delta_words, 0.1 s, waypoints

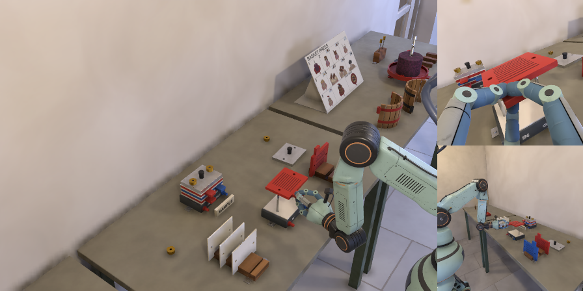R 255 1127 1308, -53 1 85, 60 71 36, 5, tips 0 -9 144, 7 -3 140, -10 11 146. Base. Camera 1269, -1 57 82, 100 2 0

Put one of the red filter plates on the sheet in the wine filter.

R left 1 down 4 tipnear 2 tipleft 2 open 14t500520486i477495483m527472473 B500500500
